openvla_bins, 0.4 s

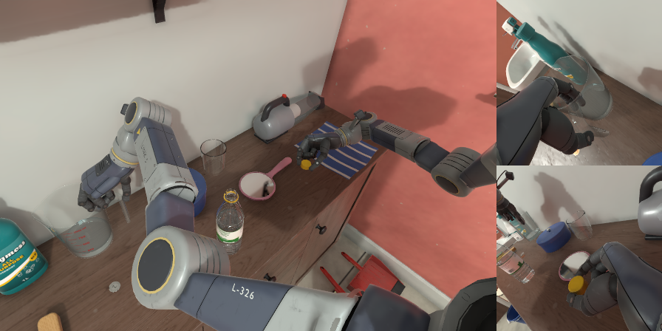R 172 -5 893, -48 83 -29, -86 -40 31, 14, tips 14 25 124, 15 64 125, 7 45 62, -10 43 56, -22 41 51. L -309 79 666, -7 71 70, 91 -25 34, 42, tips 15 -18 124, 24 -75 125, 7 -75 125, -10 -42 56, -22 -42 50. Camera 696, 7 -71 -70

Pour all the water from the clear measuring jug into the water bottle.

128 128 128 128 128 128 1 128 128 128 128 128 128 128 128 128 128 128 128 128 128 128 128 127 127 128 128 128 73 128 128 128 128 128 128 128 128 128 128 128 128 128 128 128
